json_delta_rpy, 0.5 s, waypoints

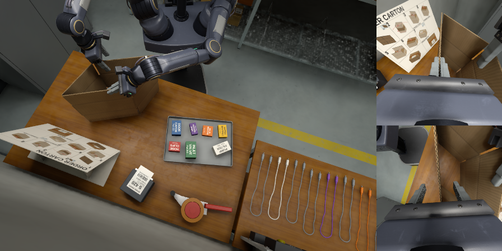R 358 -395 1106, 0 26 -97, 100 3 1, 70. L 504 -384 1102, 2 -82 -57, -100 -2 1, 3. Base. Camera 978 -177 1937, -31 11 -94, 15 99 6

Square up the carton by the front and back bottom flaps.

{"right": {"position": {"x": -0.6, "y": 2.5, "z": -9.6}, "rotation": {"roll": -0.1, "pitch": -0.2, "yaw": 0.0}, "grip": 0.27}, "left": {"position": {"x": 0.1, "y": -0.3, "z": 0.0}, "rotation": {"roll": 0.1, "pitch": -0.5, "yaw": 0.1}, "grip": 0.00}, "base": {"forward": 0.1, "left": 0.1, "turn_left": 0.0}}
